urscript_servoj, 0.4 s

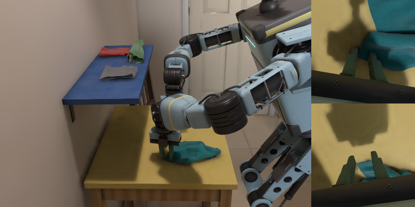R joints 99 10 -94 89 -104 74 -18, 460 44 62, 0 16 -99, -99 -13 -3, 33. L joints 99 42 -101 96 79 -70 -46, 486 219 13, -3 -4 -100, -97 22 2, 23. Torso joints 428. Base. Camera 435 1187 715, 8 -90 -44, -100 -6 -5
servoj([1.7218, 0.1829, -1.6348, 1.5504, -1.8131, 1.2984, -0.3205]) # right
rq_move(180) # right
servoj([1.7360, 0.7384, -1.7610, 1.6811, 1.3765, -1.2204, -0.8079]) # left
rq_move(201) # left
set_torso([0.428])
set_base([0.000, 0.000, 0.0000])

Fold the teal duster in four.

servoj([1.7230, 0.1822, -1.6343, 1.5498, -1.8126, 1.2992, -0.3207]) # right
servoj([1.7297, 0.7491, -1.7638, 1.6994, 1.3661, -1.2149, -0.7967]) # left
rq_move(224) # left
